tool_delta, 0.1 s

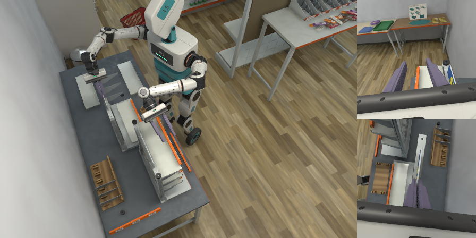R -478 1252 979, 15 93 -33, -91 0 -42, 4. L -63 1155 636, 50 47 -73, -83 0 -56, 54. Base. Camera 1709, -1 84 54, 100 1 0

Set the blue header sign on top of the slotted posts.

R500499497500497500496 L500500500500500500500 B500500500
